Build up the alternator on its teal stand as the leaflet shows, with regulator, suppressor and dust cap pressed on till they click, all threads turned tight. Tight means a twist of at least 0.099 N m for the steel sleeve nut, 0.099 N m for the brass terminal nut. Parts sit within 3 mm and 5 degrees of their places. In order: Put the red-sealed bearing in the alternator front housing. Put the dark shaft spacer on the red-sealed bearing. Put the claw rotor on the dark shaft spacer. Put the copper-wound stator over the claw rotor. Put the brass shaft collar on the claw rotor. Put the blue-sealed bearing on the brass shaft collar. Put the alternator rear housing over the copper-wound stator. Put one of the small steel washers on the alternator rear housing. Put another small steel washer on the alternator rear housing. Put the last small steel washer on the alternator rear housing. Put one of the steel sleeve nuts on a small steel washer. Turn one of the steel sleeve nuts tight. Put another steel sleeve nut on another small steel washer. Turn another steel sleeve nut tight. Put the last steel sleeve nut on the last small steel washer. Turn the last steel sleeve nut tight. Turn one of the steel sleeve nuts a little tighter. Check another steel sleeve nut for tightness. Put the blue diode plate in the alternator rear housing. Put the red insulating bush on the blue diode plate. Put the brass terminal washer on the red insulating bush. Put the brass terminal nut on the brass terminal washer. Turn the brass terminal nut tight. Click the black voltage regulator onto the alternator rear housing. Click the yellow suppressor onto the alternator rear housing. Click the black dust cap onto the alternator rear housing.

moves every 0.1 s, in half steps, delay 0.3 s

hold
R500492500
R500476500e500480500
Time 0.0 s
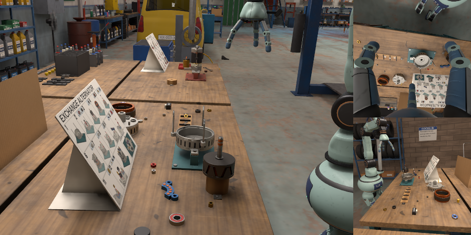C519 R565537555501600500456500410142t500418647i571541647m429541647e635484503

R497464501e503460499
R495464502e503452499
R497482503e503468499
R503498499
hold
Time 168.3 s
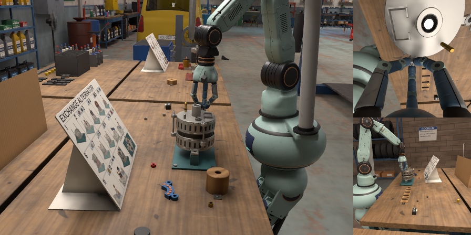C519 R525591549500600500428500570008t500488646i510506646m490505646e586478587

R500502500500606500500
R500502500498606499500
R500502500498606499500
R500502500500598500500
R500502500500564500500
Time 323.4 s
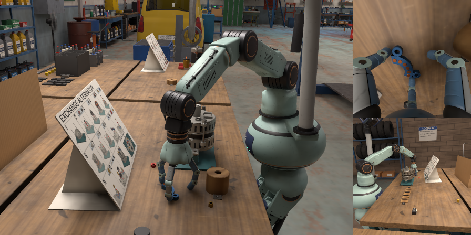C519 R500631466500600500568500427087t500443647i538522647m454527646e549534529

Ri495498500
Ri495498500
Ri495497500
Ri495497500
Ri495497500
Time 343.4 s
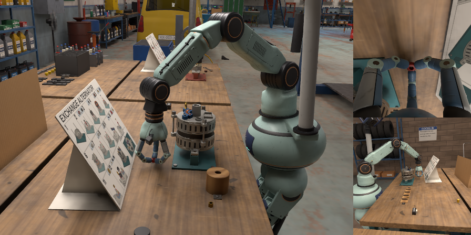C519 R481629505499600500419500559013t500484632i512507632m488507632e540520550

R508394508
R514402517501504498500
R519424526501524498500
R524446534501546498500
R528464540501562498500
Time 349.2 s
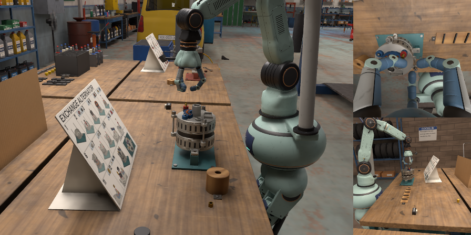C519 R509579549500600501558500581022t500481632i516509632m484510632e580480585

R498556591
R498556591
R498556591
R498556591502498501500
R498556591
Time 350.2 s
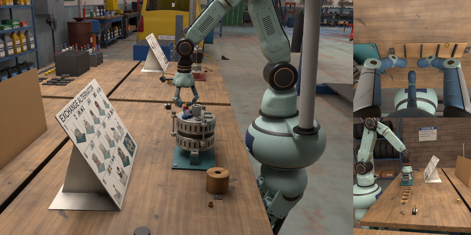C519 R508609598501600499557500582024t500480633i517510633m483510632e569484596

R499546574
R498534556
R499524539
R500512520
R499504506
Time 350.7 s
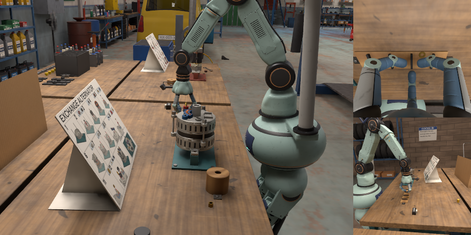C519 R508623621501600499556501583024t500480633i517510633m483510632e558491606

hold
hold
hold
hold
hold
R501516498
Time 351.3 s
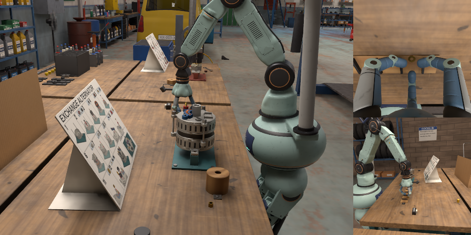C519 R507626626500600500556500583024t500480633i517510633m483510632e556493609

R501530498
R500534500
R498526499
R501516498
hold
R500500500
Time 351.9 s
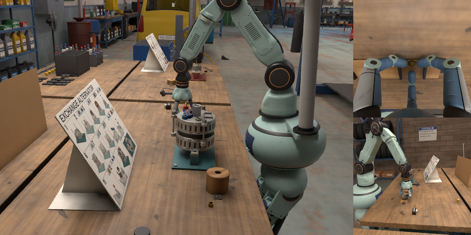C519 R508632626500600500556500583024t500480633i517510633m483510632e552495610

Rt500505500i496498500m504498500
hold
Rt500505500i496498500m504498500
Rt500504500i496498500m504498500
Rt500504500i496498500m504498500
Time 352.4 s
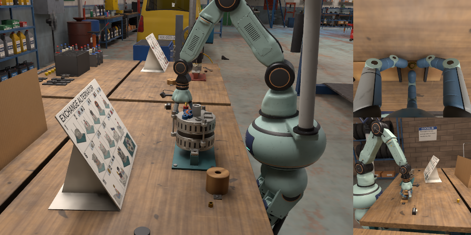C519 R508633626500600500556500583020t500482633i516509633m484509633e551496610

Rt500504500i496497500m504498500
Rt500501498i498498498m502499498
Rt500503497i495497496m505497496
hold
hold
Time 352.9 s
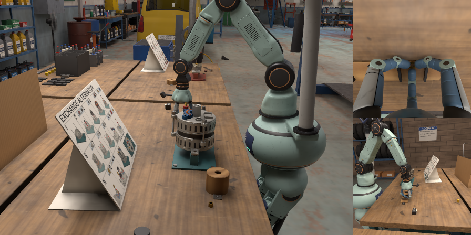C519 R508633626500600500556500583012t500487634i513507634m488507634e551496610

hold
hold
R501480498502498501500
R501458494
R501444477500496500500
R500440454
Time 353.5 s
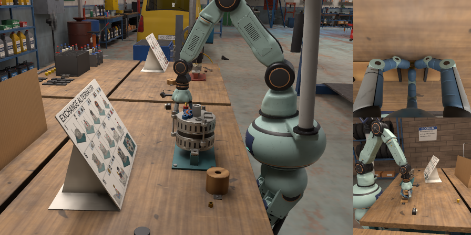C519 R508633626500600500556500583013t500486633i513507633m487507633e551496610

R499442430500496500500
R502446414498496499500
R503450408498494499500
R501450407
R501448407498496499500
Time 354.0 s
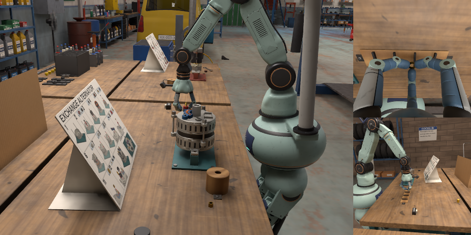C519 R508618614499600501553500585013t500486633i513507633m487507633e561488603

R501448407498494499500
R501448407498494499500
R501450407498496499500
R501448407498496499500
R499448406498496499500
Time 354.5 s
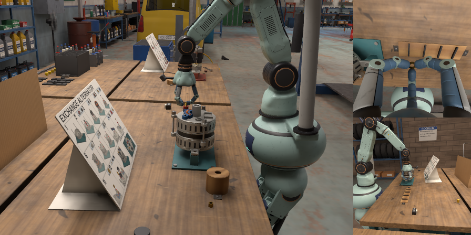C519 R508604589499600501549500587013t500486633i513507633m487507633e572482593

R499448406498496499500
R501450407498494499500
R501450407
R500450409498496499500
R501458418498496499500
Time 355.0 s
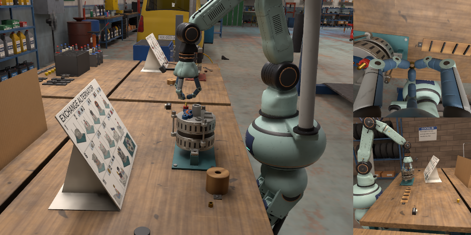C519 R508590564499600501545499589013t500486633i513507633m487507633e578480588

R501470431498496499500
R500496454498496499500
R499518478
R499518493498498499500
hold
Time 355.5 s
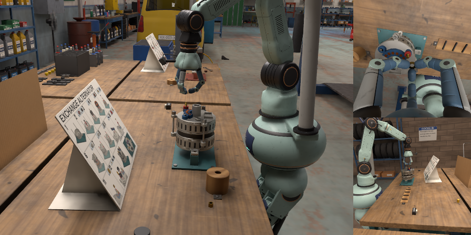C519 R508579542499600501542500591013t500486633i513507633m487507633e578481583

hold
hold
hold
hold
hold
R500516500
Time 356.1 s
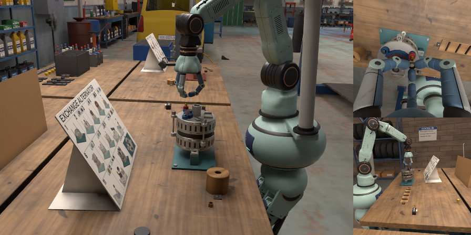C519 R508582541500600500541500591013t500486633i513507633m487507633e577482581

R500532500
R500532500
R500522500
R502512501t500503498m506499496
hold
hold
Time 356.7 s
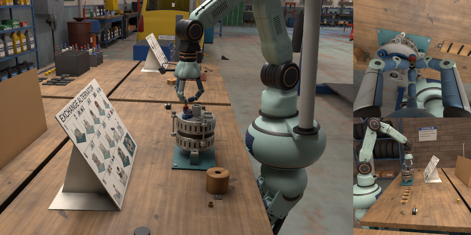C519 R508587541500600500541500591013t500486633i513507633m487507633e575482580

R500512500
R500522500t500502498i496498497m504498497
R500516500t500501499i499499499m501499499
Rt500499500i501501500m499500500
R500500500t500496501i503502501m496502501
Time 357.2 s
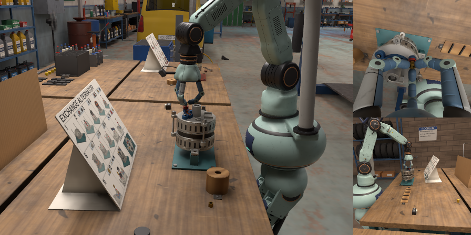C519 R509590541500600500541500591013t500486633i513507633m488507633e574483580

Rt500494500i505503500m495503500
Rt500491500i507504500m493504500
Rt500494500i505503500
Rt500497500
hold
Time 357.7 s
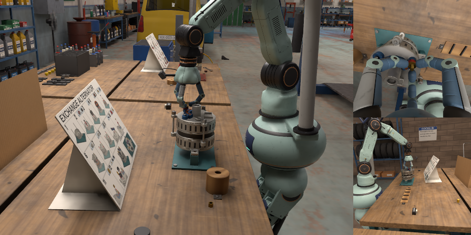C519 R509591541500600500541500591021t500481633i516509633m485509632e573483579

Ri500500499
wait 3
R500484500
R500468500
R500464500
R500470500
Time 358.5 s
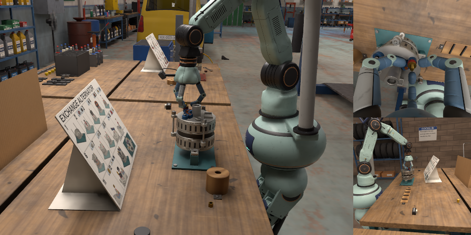C519 R509591541500600500541500591030t500477633i520511632m480512633e573483579

R500482500
hold
hold
hold
Rt500498502i502501502m498501502
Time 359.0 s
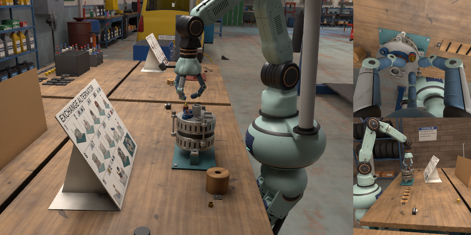C519 R508584541500600500541500591030t500477633i520511632m480512633e576482581

Rt500486510i513508511m487507511
Rt500466516i531518516m469518516
Rt500453512i543525512m457525512
Rt500458503i538522503m463522503
Rt500475497m478513497
Rm491505497
hold
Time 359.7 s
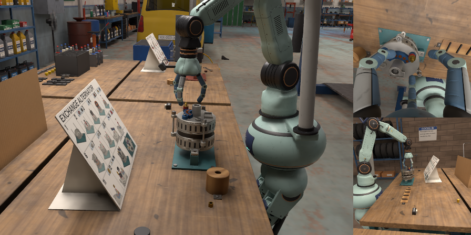C519 R508584541500600500541500591097t500443649i549528649m451528649e576482581

Rt500499500
hold
R500494500500498500500t500513501i490494500m510494500
R501484498500490500500t500513500
R502474494500482500500t500511499i491495499m509495499
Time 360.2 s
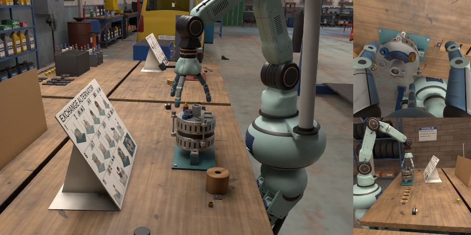C519 R508584541500600500541500591142t500418646i571541647m429541647e576482581

R503468488500474500500t500506499i492496499m509495499
R505472474500468500500t500505500i491495500m510494500
R506484455500464500500t500505500i490494500m511494500
R510496441501462498500t500506500i490494500m511494500
R509504432501460498500t500507500i490494500m510494500
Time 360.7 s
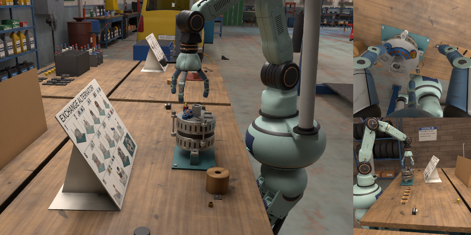C519 R509579539500600500529500596118t500433646i558534647m442534646e578481581

R510508430500462500500t500508500i490494500m510494500
R512512431500464500500t500508500i490494500m510494500
R511512433498462499500t500508500i490494500m510494500
R509510432498462499500t500508500i489494500m510494500
R511510433497462501500t500511500i489494500m510494500
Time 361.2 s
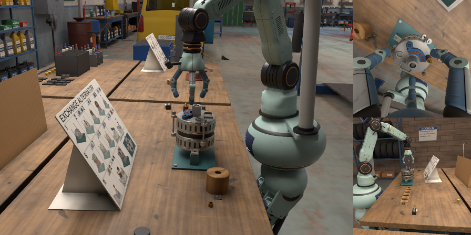C519 R511577524500600501494499600088t500443647i543525647m458524647e575483575

R512510431499462502500t500512500i489494500m510494500
R512510431500464500500t500512500i489494500m510494500
R512510431500464500500t500512500i495497500m504497500
R511510433498462499500t500512500i495497500m505497500
R511510433498462499500t500512500i496498500
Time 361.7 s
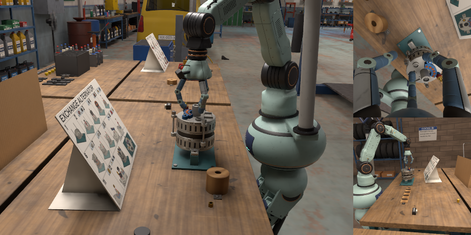C519 R514580505500600501459499591054t500459647i528516647m473516647e571488565

R511510433500462500500t500503499i493496498m506497498
R510510430500462500500t500511496i483490492m517490492
R510512430498464499500t500504499i495497498m505497498
R511514433498462499500t500511497i490494495m510495496
R511516433499460502500t500498502i509505504m491505504
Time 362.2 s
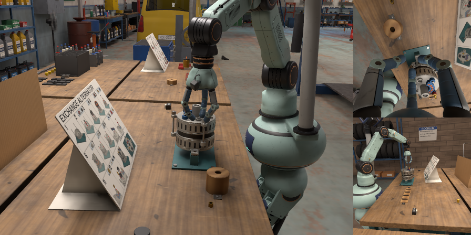C519 R518583487500600501430499572029t500476646i518511647m481511646e568494553

R510520435499458502500
R510526437498458499500m491505504
R511532439498456499500t500498501
R510538446500454500500
R508542451499454502500
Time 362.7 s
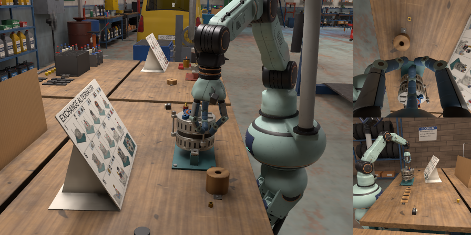C519 R520587469500600501409499541019t500481646i514508645m485508645e566504540

R506548457497454501500
R505554463498454499500
R504560469500454500500
R504564476499456502500
R503562484499458502500
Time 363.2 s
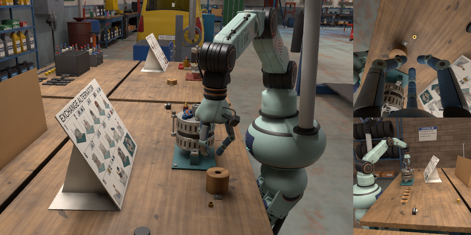C519 R523598455500600501400500500026t500479646i518510646m482510647e565517529

R500560489500462500500
R501556494498466499500
R500550496498472499500
R501538498500480500500
R500528500500486500500
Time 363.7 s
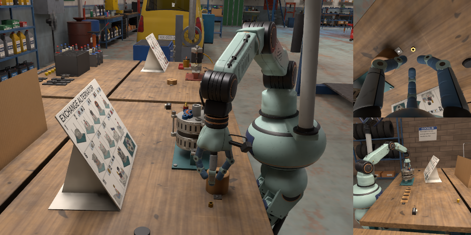C519 R524614449500600501408500460026t500479647i518510646m482510647e563527522

R500516500499492502500
hold
hold
R500500500
hold
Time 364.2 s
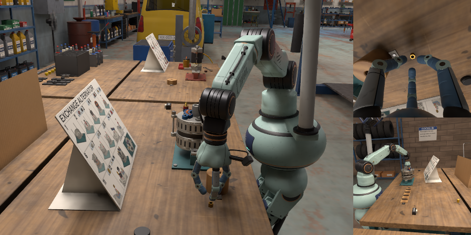C519 R524624448500600500417500445026t500479647i518510646m482510647e562531521

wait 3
R500502500500492500500
R500502500501486498500
R501504498501480498500
R501504498500474500500
R503506499500472500500
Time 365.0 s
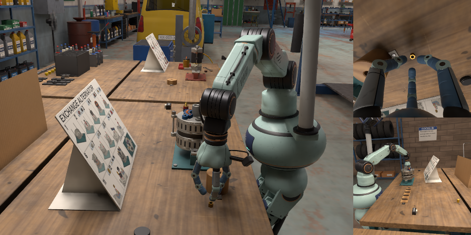C519 R524624448499600500418500443026t500479647i518510646m482510647e562531521

R503506499500472500500
R501512498498478499500
R501520498498486499500
R500526500500494500500
R500526500
